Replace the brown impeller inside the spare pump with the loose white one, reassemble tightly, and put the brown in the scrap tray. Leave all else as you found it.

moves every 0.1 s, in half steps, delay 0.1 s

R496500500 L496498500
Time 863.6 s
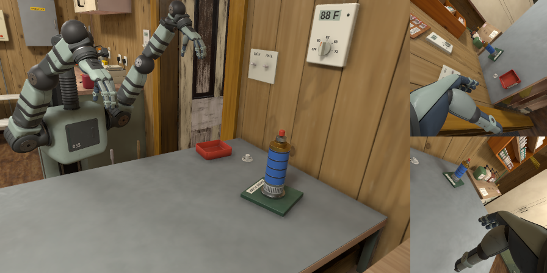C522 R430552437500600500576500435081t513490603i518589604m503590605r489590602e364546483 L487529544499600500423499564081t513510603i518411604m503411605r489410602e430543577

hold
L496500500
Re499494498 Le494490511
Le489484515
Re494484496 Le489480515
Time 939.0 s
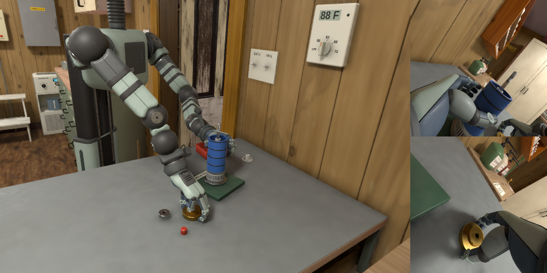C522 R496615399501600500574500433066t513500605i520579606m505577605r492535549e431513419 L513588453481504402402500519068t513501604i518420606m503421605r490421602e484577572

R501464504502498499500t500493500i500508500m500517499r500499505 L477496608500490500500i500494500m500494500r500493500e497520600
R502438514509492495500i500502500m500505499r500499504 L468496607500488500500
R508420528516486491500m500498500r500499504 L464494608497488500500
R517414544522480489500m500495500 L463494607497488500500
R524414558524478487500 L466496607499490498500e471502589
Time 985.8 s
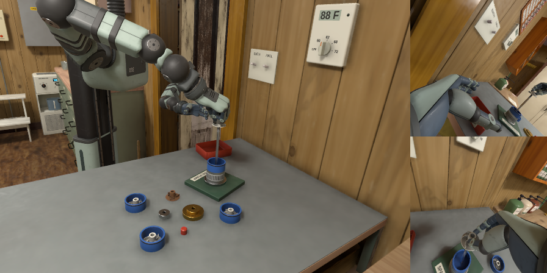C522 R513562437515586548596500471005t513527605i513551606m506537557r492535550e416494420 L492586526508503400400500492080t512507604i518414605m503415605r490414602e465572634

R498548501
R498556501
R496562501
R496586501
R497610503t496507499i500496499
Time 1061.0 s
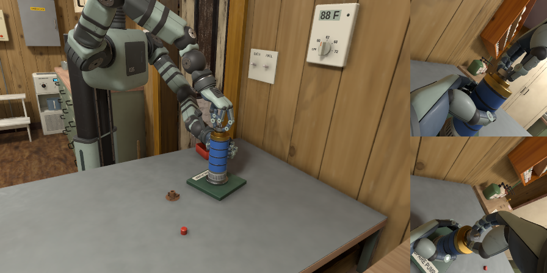C522 R514568440500600500568500427021t511523604i521556605m505557604r492535548e444480445 L513588441481503402402500519052t513493605i518429606m503428605r489430602e481574558

R497500503499558498500
Rt505517495i498493498m500493498
R496498501500504500500t506517495m499491497r499501499 L497498503502500499500
Rt506519494i498492498
hold
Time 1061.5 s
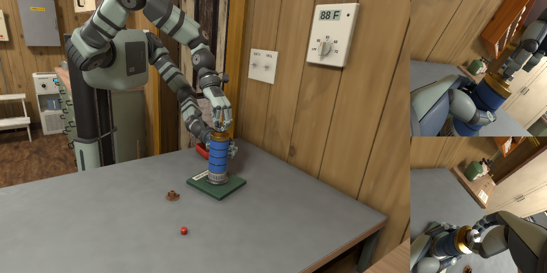C522 R514568440500600499548499412022t512523604i520556605m505558604r491536547e450480451 L513588441481504402402500519052t513493605i518429606m503428605r489430602e481574558

hold
R497498500t503510498i500495499m500495499
Rt500499500i500499500m501500500 Li499510499r501503500
Ri500501500m500501500
R498498501
Rt500501500i500501500m500501500
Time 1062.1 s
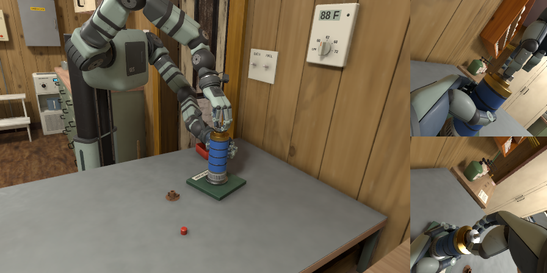C522 R514568440500600499548499412026t511520604i520558605m505559605r491536547e450480451 L513588441481504402402500519052t513493605i517429605m503428605r490430602e481574558

R498494501t501500500i500501500m500502500e502506496
R497480503t500496500i500505500m500505500r500500501
R496464498t501492500i500508500m500507500r500499504
R486456483500496500500i500506500
R473464463500494500500t501496500m500502500r501499504
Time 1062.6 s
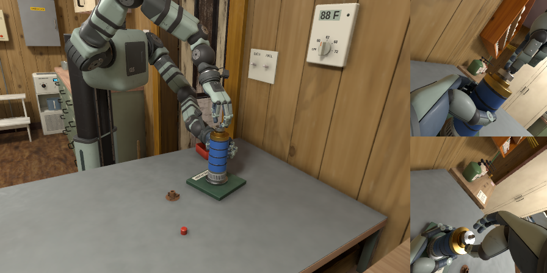C522 R513562438500600499548499412039t512514604i520565605m505565605r491535550e446478450 L513588441481504402402500519052t513493605i517429605m503429605r490430602e481574558

R462496438500494500500r501499504
R459528422500492500500r500499504
R462554419500492500500r500499503
R467568423500492500500
R471574424500492500500t500501500r500500501
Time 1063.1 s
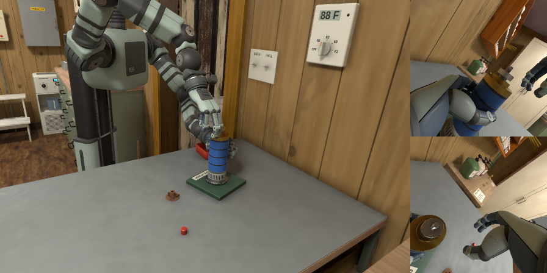C522 R503571418500600500554500416041t512512604i520565605m505566605r492534555e435482435 L513588441481504402402500519052t513493605i517429605m503429605r490430602e481574558

R473576426500492500500e477556446
R474576430499492498500
R475578429499492498500
R475576429500490500500
R475576429500490500500
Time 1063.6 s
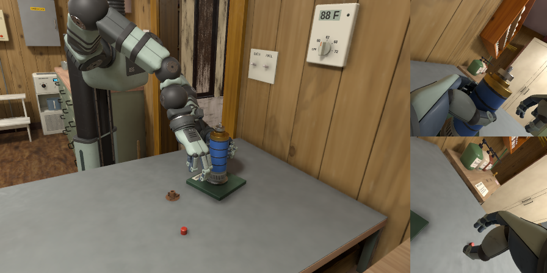C522 R497592398499600500561500421040t513513604i520565605m505566605r492534555e430496424 L513588441481504402402500519052t513493605i517429605m503429605r490430602e481574558

R475572429500492497500
R476568433500494497500
R480552446499494498500
R484534463
R491516484500498500500
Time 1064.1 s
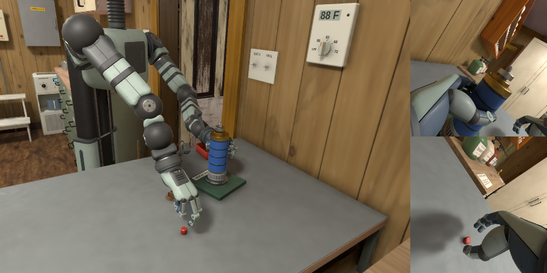C522 R491608382500600499565500424040t513513604i520565605m505566605r492534555e428509419 L513588441481504402402500519052t513493605i517429605m503429605r490430602e481574558

R497504497
hold
hold
hold
R500512503t500502500i500498500m500499500
R501526502t500505500i500495500m500496500
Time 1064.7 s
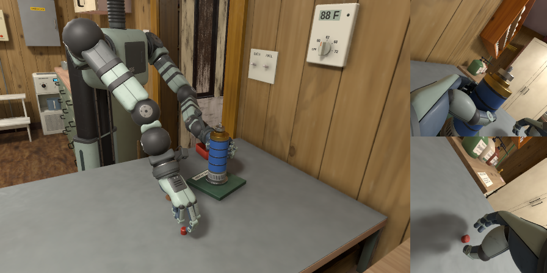C522 R491609381500600500566500424039t513513604i520565605m505565605r492534555e429510419 L513588441481504402402500519052t513493605i517429605m503429605r490430602e481574558

R500530503t500508500i500492500m500492500
R500522503t500510500i500490500m500490500
R498512504t500510500i500489500m500489500
Rt500510500i500495500m500490500
R498498501t500503500i500495500m500496500
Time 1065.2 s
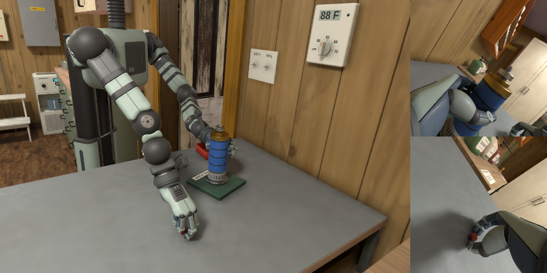C522 R492615381500600500566500425015t513525604i520552605m505553605r492534555e431514419 L513588441481504402402500519052t513493605i517429605m503429605r490430602e481574558

Ri500496500m500497500
Rt500502499i499497499m500499499
Rt501508498i499497499m500497499r500500498
Ri499499499m500498499
Rt501508498i500497499m500497499r500500497
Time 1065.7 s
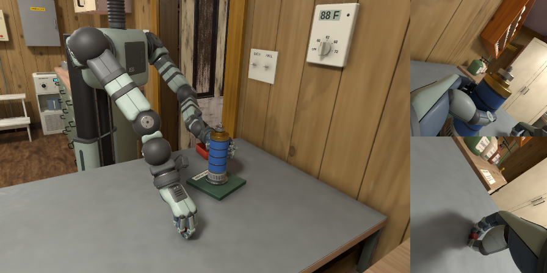C522 R492615381500600500566500425010t513528604i520550605m505550605r492534554e431514419 L513588441481504402402500519052t513493605i517429605m503429605r490430602e481574558

Ri500496499m500496499
Rt500507498r500500498
R500494503i499496499r500500498
R500478506500498500500
R501458510500494500500r500500498
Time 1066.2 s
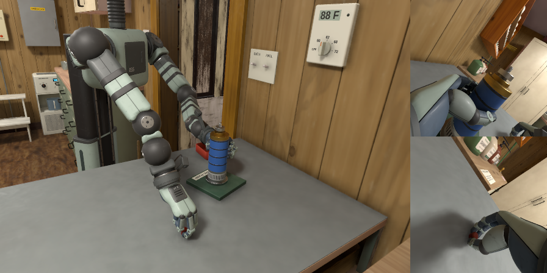C522 R492614381500600500566500425009t513528604i520550605m505550605r492534551e431513419 L513588441481504402402500519052t513493605i517429605m503429605r490430602e481574558

R508436525500488500500
R514422544500484500500e477452501
R521416561499482498500r500501498
R523418570500480500500
R526422576498480501500
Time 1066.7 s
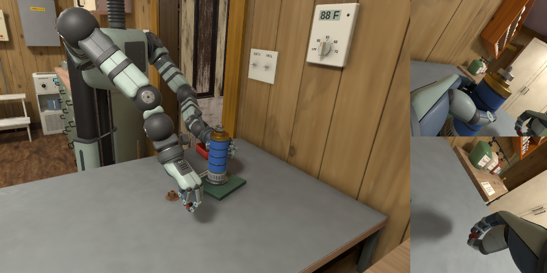C522 R495597391501600500575499434009t513528604i520550605m505550605r492535548e425499420 L513588441481504402402500519052t513493605i517429605m503429605r490430602e481574558

R526424576498480501500
R526422576500480500500
R526422576500480500500
R527424577500480500500
R527424577501478502500
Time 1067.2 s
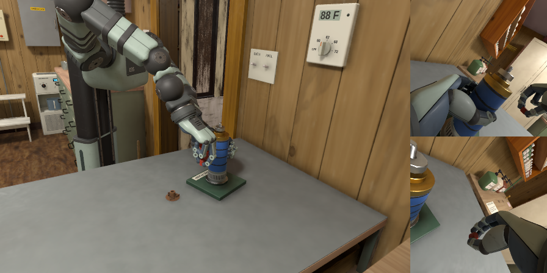C522 R503577410501600499586499449009t513528604i520550605m505550605r492535548e424486427 L513588441481504402402500519052t513493605i517429605m503429605r490430602e481574558

R527426577501478502500
R527428580500480500500e506468529
R528438581500482500500
R528450579500482500500
R524470567500486500500
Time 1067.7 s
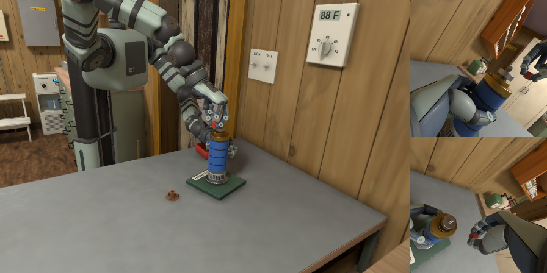C522 R510559431500600499594500465009t513528604i520550605m505550605r492535548e426477435 L513588441481504402402500519052t513493605i517429605m503429605r490430602e481574558

R516486552500490500500
R508496530500494500500
hold
hold
R498498501
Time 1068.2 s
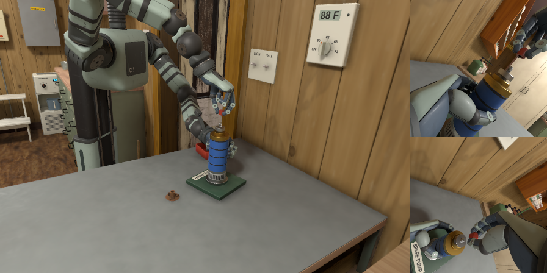C522 R514556440500600499596500471009t513528604i520550605m505550605r492535548e428475438 L513588441481504402402500519052t513493605i517429605m503429605r490430602e481574558

hold
hold
R498510504
R497520505
R497522505
R495516504
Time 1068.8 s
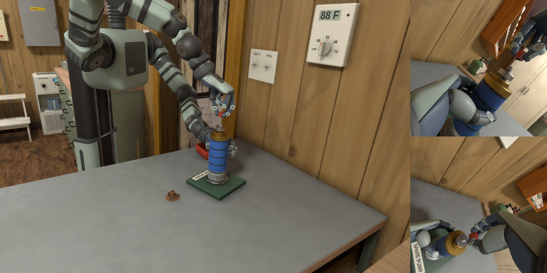C522 R514559440500600499596500471009t513528604i520550605m505550605r492535548e429476437 L513588441481504402402500519052t513493605i517429605m503429605r490430602e481574558

R497510503
R497506503
R498504501
R500506500
R501508502
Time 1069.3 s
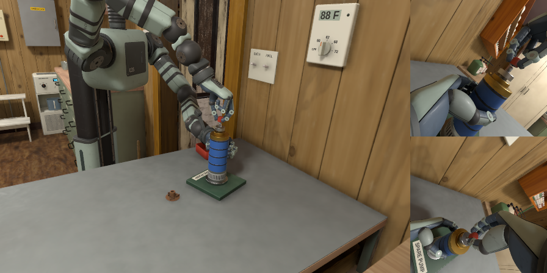C522 R514562440500600499596500471009t513528604i520550605m505550605r492535548e430477437 L513588441481504402402500519052t513493605i517429605m503429605r490430602e481574558

R500508503
R498504504
Rt499506498m500496498r500501500
hold
hold
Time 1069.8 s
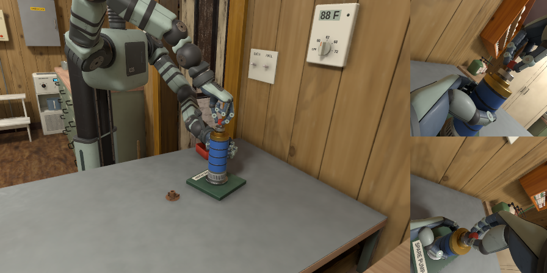C522 R514563440500600499596500471009t512528604i520549605m505549605r492536548e431478436 L513588441481504402402500519052t513493605i517429605m503429605r490430602e481574558

R497500503t500508498
R497504503r500500499
R498506501
R500506503m500495498
R498504504
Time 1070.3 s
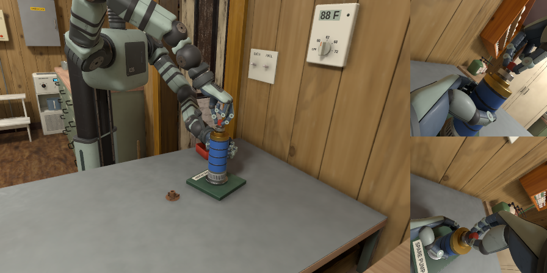C522 R514564440500600499596499471009t512528604i520549605m505549605r492536547e431478436 L513588441481504402402500519052t513493605i517429605m503429605r490430602e481574558

Rt501509497
Rt501511497i499496499
Rt501512496m499494497
hold
hold
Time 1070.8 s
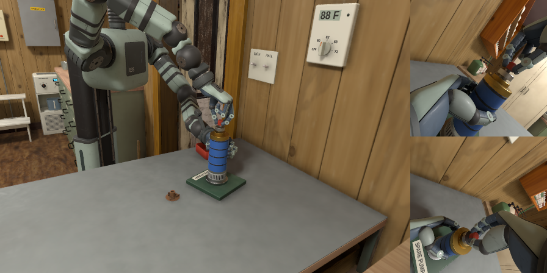C522 R514564440501600499596499471008t512529604i520549605m505549604r492536547e431478436 L513588441481504402402500519052t513493605i517429605m503429605r490430602e481574558

Rt500506498i500498499m500497499
R498500501t500499500i500499500m501500500
Ri500501500m501501500
Rt500499500m500501500
Ri500502500m500501500
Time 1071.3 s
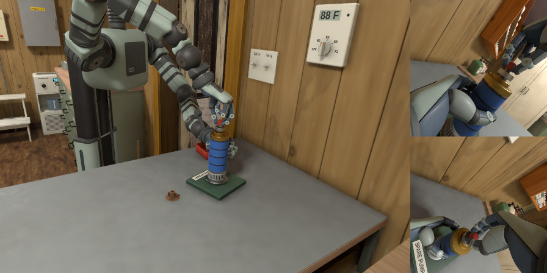C522 R514564440500600499596500471012t512526604i520550605m505550605r492536547e431478436 L513588441481504402402500519052t513493605i517429605m503429605r490430602e481574558

Rt500499500m500502500
Rt500495500i500506500m500506500
Ri500507500m500506500r500499504
R498488504i500505500r500499505
R498478504m500502501r500500505
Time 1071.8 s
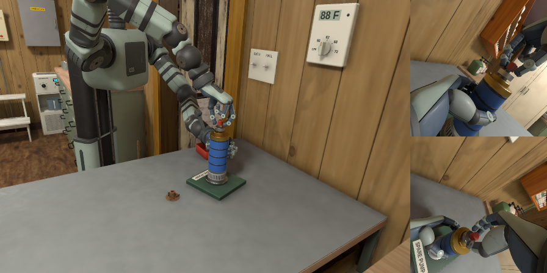C522 R514563440500600499596500471023t512522604i520557605m505557605r492535551e431478436 L513588441481504402402500519052t513493605i517429605m503429605r490430602e481574558

R498472504r500499505
R501474502
R509482498
R517492496r500500501
R522498494
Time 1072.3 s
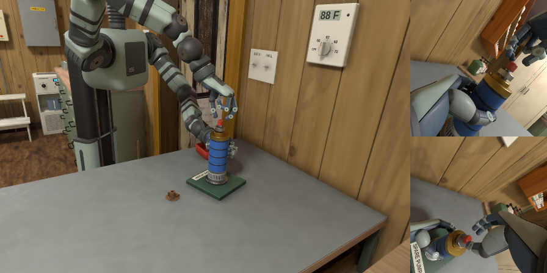C522 R515559439500600499596500471024t512522604i520557605m505557606r492534555e431476438 L513588441481504402402500519052t513493605i517429605m503429605r490430602e481574558

R522500494
R513504497
R503510500
R497512503
R497514503
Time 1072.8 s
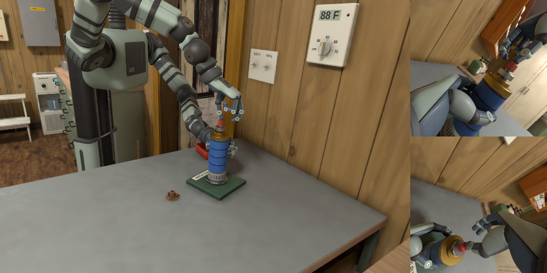C522 R519560438501600499596499471023t512522604i520557605m505557606r492534555e433478438 L513588441481504402402500519052t513493605i517429605m503429605r490430602e481574558

R496520501
R497524500t501499501
hold
Lm501505500r499503500
hold
hold
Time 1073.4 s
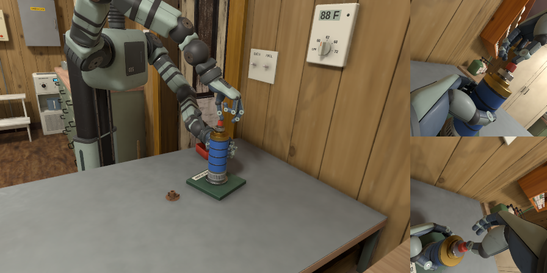C522 R519561438501600500596499471024t512521604i520557605m505557606r492534555e434478438 L513588441481504402402500519052t513493605i517429605m504428606r489430602e481574558

R496514501
R496506501
R496498501t501499501
R494490502
R488488508
R479492510
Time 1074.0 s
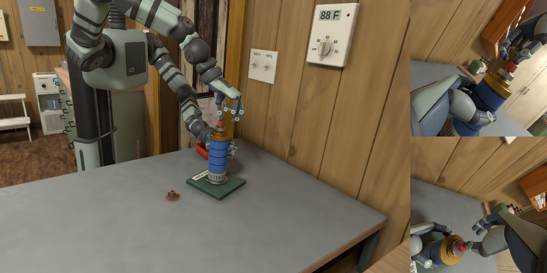C522 R518560438500600500596500471024t513521605i520557605m505557606r492534555e433477438 L513588441481504402402500519052t513493605i517429605m504429606r489430602e481574558

R477496510t500501500
R478498508
R485500507
hold
R498506501
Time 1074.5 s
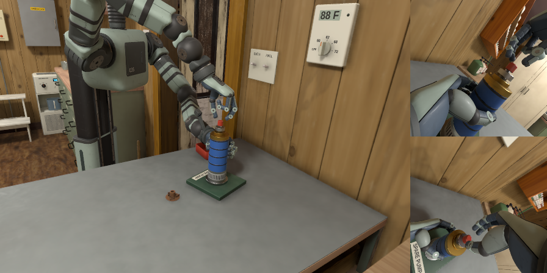C522 R514559439500600499596500471023t513522605i520557605m505557606r492534555e430476438 L513588441481504402402500519052t513493605i517429605m504429606r489430602e481574558

R498514501e509514489
R498520501
R498520504
R498512504
hold
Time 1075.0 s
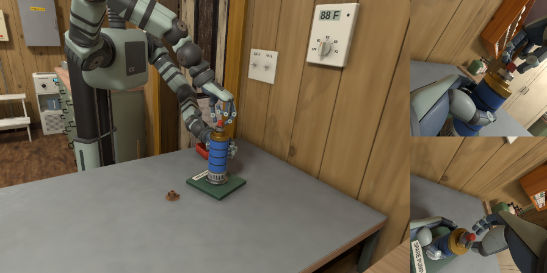C522 R514564439500600499596500471023t513522605i520557605m505557606r492534555e431478436 L513588441481504402402500519052t513493605i517429605m504429606r489430602e481574558

hold
Rt499504500i500498500m500498500
Rt499507500i500494500m500494500
hold
Rt500502500i500494500m500494500
Rt500505498i500499499m500499499
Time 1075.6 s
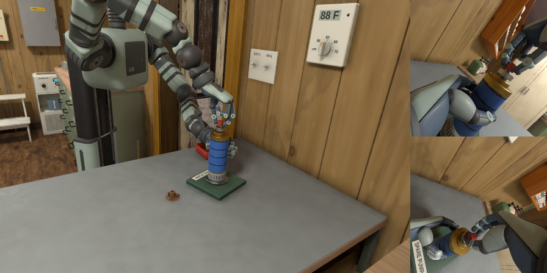C522 R514564439500600499596500471014t512526605i520552606m505552606r492534555e431478436 L513588441481504402402500519052t513493605i517429605m504429606r489430602e481574558

Rt501509497i499498499m500498498r500500499
Rt501514496i499497499m500497498r500500497
R500496503t501514495i499495498m500496498
R501492502r500500498
Rr500500498
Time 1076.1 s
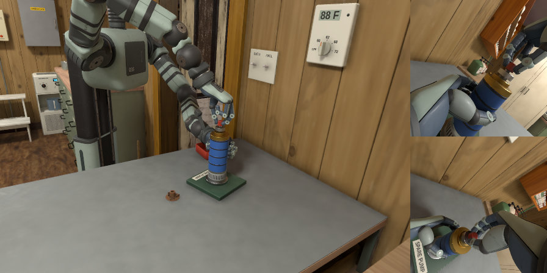C522 R514564439500600500596500471010t512528604i520550605m505550604r492534552e431478436 L513588441481504402402500519052t513493605i517429605m504428606r489430602e481574558

Rr500500498
Rt502513496r500500498
Rr500500498 Lm499505499r501503500
hold
Rr500501498
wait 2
Rt501507498i500498499m500498499 Lt500491500i500505500m500503500r500502500
R500492503t500499500i500499500m500499500r500499501 Lt500501500i500501500m500501500r500501500
Ri500501500m500501500 L497496503i500499500m500499500r500499500
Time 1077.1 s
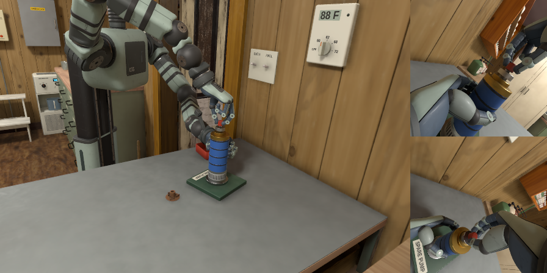C522 R514564439500600499596500471011t513527605i520551605m505550604r492535548e431478436 L513588441481504402402500519053t513494605i517428605m503428606r490430602e481574558

R500492503 L500496506
Rt500500499i500502500m500502500 L501498523t500501500i500499500m500499500r500498500
R498494504i500502500m500502500 L504498544i500499500m500499500e508514540
R498480504t500496500i500505500m500505500 L503498571t500505500i500495500m500495500r500495500
R497464503t500490500i500509500m500509500r500500503 L500498595t500507500i500492500m500492500r500491500
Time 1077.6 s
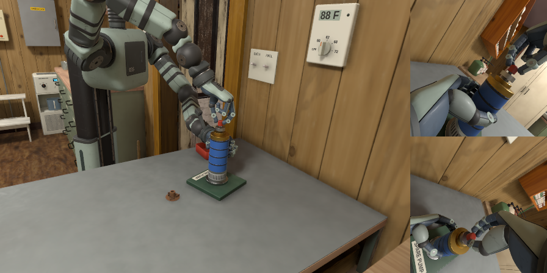C522 R514563439500600500596500471015t512525604i520553605m505552604r492534549e430477436 L514588446481504402402500519057t513496605i517426605m503426606r489427602e483576567

R481460490500506500500t500490500i500510501m500510501r500500505 L487500607500494500500t500510500i500490500m500490500r500489500
R459472474500510500500 L472502609497488500500i500493500m500492500r500491500
R439508460500514500500r500500503 L464502605497486500500e478524593
R429546455500516500500r500500502 L463504604500486500500i500499500e474520592
R435574459500518500500m500501500 L463506604500488500500e472512590
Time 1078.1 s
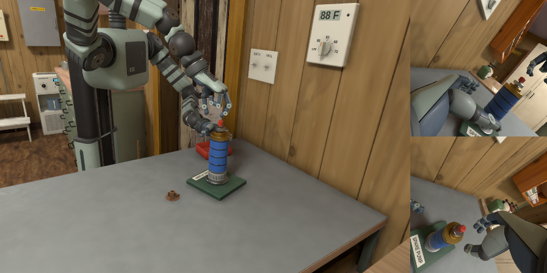C522 R505559433500600500593499464036t512515604i520563606m505563605r492534554e420477432 L509589474490503401401500511079t513507604i517415605m503414606r489415603e481581594

R444586466500518500500r500500501 L464506605499488498500e470504587
R449594472500518500500 L466504607499488498500e466500585
R452598475500518500500 L464504608500488500500e463494582
R453598477500518500500 L463506607498488501500e462490581
R452596478500518500500 L463504607497488500500e459484578
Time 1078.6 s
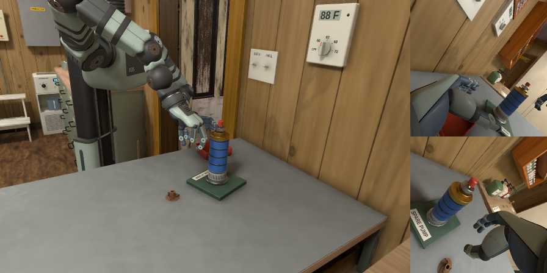C522 R491583424500600500586500449036t512515604i520564606m505564605r492534555e419489423 L500590502501504400400500499080t513507604i517414605m503414606r489414603e472580617

R455594478500518500500 L464504605499488498500e459478575
R458588479500516500500 L463504604499488498500e459472572
R463570482500512500500 L464506602500488500500e461468568
R473546487499510498500 L466506595500490500500e467466560
R486522493 L473502576499492498500e476470545
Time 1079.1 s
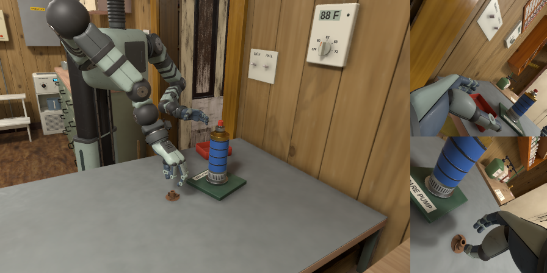C522 R480606418500600500577500437036t512515604i520564606m505564605r492534555e421501418 L490592532513504401401500487080t513507604i517414605m503414606r489414603e462572636

R494506500 L481502551499494498500e482478529
L491502526
hold
hold
hold
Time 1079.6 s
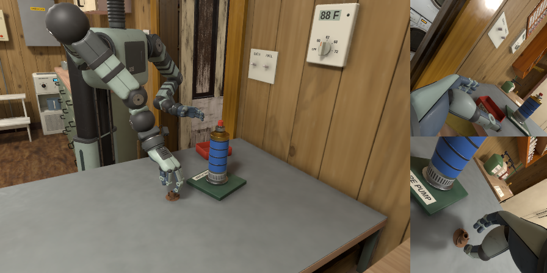C522 R479607418501600500577499436036t512515604i520564606m505564605r492534555e421502418 L488592539515504401401501485080t513507604i517414605m503414606r489414603e459569639

hold
hold
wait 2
R500500500 L497500500
hold
hold
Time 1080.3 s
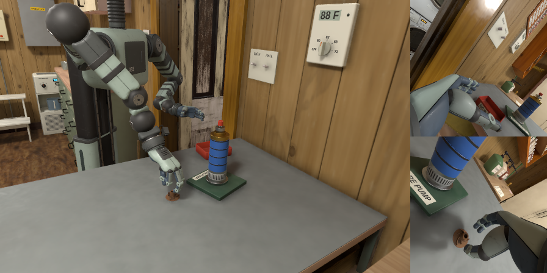C522 R479607418501600500577499436036t512515604i520564606m505564605r492534555e421502418 L488592538515504401401501485080t513507604i517414605m503414606r489414603e459570639

hold
R502510506t500503500i500496500m500497500
R507522508t500507500i500492500m500493500
R508526506t500510500i500490500m500490500
R503522503t500511501i500489500m500489500
R500512503500500500500t500509501i500494500m500495500
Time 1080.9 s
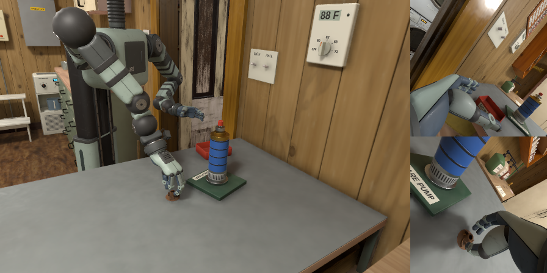C522 R481612419500600500577499436017t512524604i520553606m505554605r492534555e425505418 L488592538515504401401501485080t513507604i517414605m503414606r489414603e459570639

Rt500503500i500495500m500495500
Rt500502500m500499500
Rt501505498i499496499m500498499
Rt501510497i499495498m500496498r500500497
Rt501507498i499497499m500498499
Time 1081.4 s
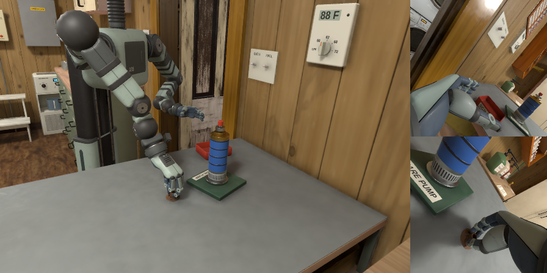C522 R481613419500600500577499436009t512528605i520549606m506550605r492534555e426506419 L488592538515504401401501485080t513507604i517414605m503414606r489414603e459570639

Rt501508498i499495499m500496499
Rt501509497i499494498r500500498
R498496501r500500498
R500480503500496500500t501508498i499495498r500500498
R503462513500492500500t501507498r500500498
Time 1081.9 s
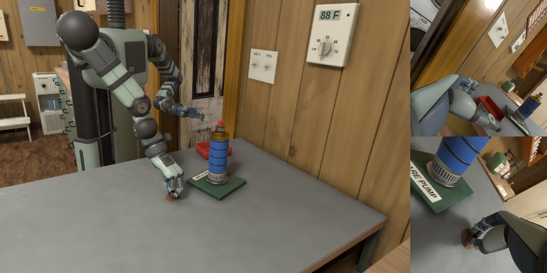C522 R481611419500600500578500437009t512529604i520549606m506550605r492534551e425505419 L488592538515504401401501485080t513507604i517414605m503414606r489414603e459570639

R514450541500484500500i499496499m499497499r500501498
R525452571500478500500t501507498
R536464593500474500500e542474527
R541476602498470501500t501506499e556482534
R541486605500470500500m500498499r500500501
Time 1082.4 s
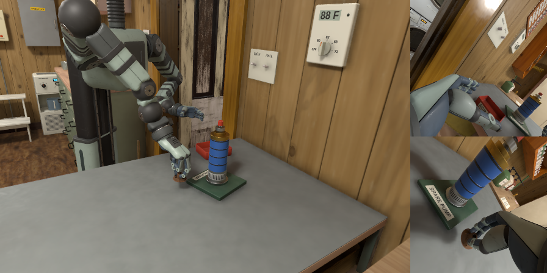C522 R488601437500600499589499454009t512528605i520549606m505550605r492535549e431497424 L488592539515504401401501485080t513507604i517414605m503414606r489414603e459570639

R541488605500470500500t501505499
R538490605500472500500i499497499
R538492605500472500500r500500501
R538494605502472499500t501504499i500497499m500499500
R541494605502470499500r500500501e554502553
